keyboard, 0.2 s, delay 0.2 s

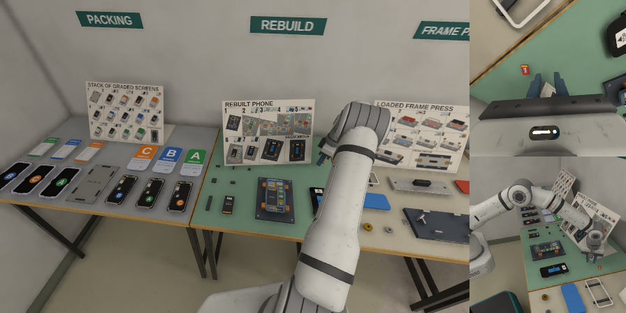R 397 693 700, -13 99 8, -60 -1 -80, 25. Base. Camera 739, 0 69 73, 100 0 0

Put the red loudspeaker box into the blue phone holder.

> d8 f7 w7 e1
